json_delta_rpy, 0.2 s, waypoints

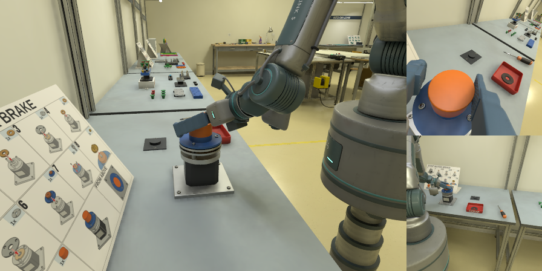R 553 205 155, 65 -57 -50, -65 -76 2, 78. Base. Camera 437 813 376, 18 -91 -38, -98 -19 0

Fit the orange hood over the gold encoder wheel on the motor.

{"arm": {"position": {"x": -0.5, "y": -1.6, "z": 13.3}, "rotation": {"roll": -0.6, "pitch": 0.4, "yaw": 0.2}}}
